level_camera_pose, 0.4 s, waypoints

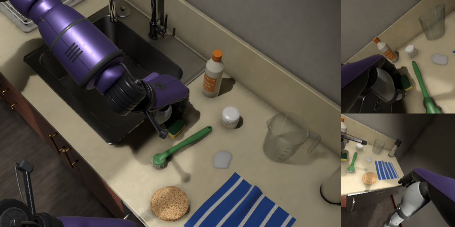R -106 892 182, 0 100 0, 100 0 0, 168, tips 26 -18 216, 37 182 218, 7 183 219, -22 184 213, -49 181 180. L 22 1078 657, 2 100 1, -64 2 -77, 41, tips 27 -45 218, 37 -113 220, 7 -112 220, -22 -106 213, -48 -108 191. Camera 2021, 2 84 54, 100 -2 0
R473723296500600500600500500168t500500500i500500500m500500500r500500500l500500500 L506769414502600501436502423041t500500500i500500500m500500500r500500500l500500500

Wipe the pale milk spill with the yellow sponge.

R474723296500600500600500500168 L510770422500600500436500423026t500494499i500504499m500502499r500501500
